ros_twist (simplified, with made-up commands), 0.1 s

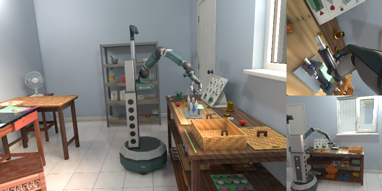R 506 -513 199, -28 -43 -86, 96 -7 -28, 28, tips 15 26 124, 24 69 125, 6 68 125. Base. Camera 108 -2320 543, -3 98 -20, 100 2 -5

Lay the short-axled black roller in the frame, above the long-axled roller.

twist: {linear: {x: -0.091, y: -0.233, z: -0.034}, angular: {x: 0.08, y: 0.24, z: -0.08}}
gripper: {position: 0.013}
thumb: {thumb_x: 0.000, thumb_y: 0.000, thumb_z: 0.000}
index: {index_x: 0.000, index_y: 0.000, index_z: 0.000}
middle: {middle_x: 0.000, middle_y: 0.000, middle_z: 0.000}
cmd_vel: {linear: {x: 0.000, y: 0.000}, angular: {z: 0.00}}
